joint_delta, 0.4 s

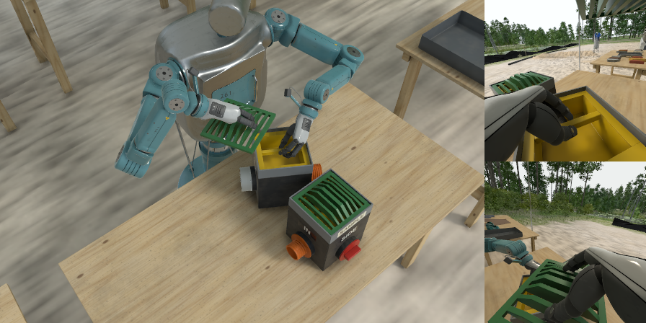R joints 80 52 -17 119 104 -93 51, 409 -181 434, -20 54 -82, 90 42 6, 78, tips 14 1 125, 21 90 126, 4 99 126. L joints 76 36 -68 118 68 -54 58, 448 -27 209, -28 -51 -81, -85 53 -4, 12, tips 16 -33 124, 22 -59 126, 5 -59 126. Torso joints 233. Base. Camera 1172 -736 1397, -51 37 -78, 62 78 -3

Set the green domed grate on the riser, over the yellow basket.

R498490493500495504495486t502520500i499491501m501487500 L555536542505599464473513t500505500i500493500m500493500 B500500500
